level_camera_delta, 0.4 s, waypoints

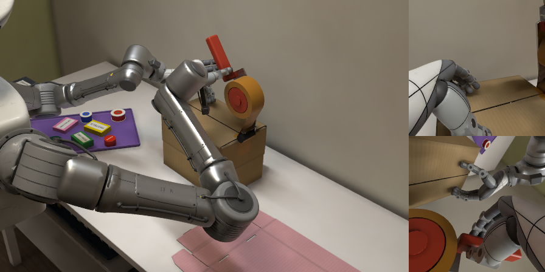R 57 672 1350, 76 10 64, -62 37 69, 17, tips 15 30 134, 24 61 134, 7 65 135, -11 69 132. L -6 828 1433, 48 76 -44, -76 12 -64, 75, tips 11 -5 134, 25 -96 135, 6 -96 135, -11 -98 131. Base. Camera 1046, 1 55 84, 100 -1 0

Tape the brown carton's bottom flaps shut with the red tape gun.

R464507535492499494485t498542482i499491496m499491496r499487494 L491499503499500501488t500492500i500503500m500501500r500499500 B500500500
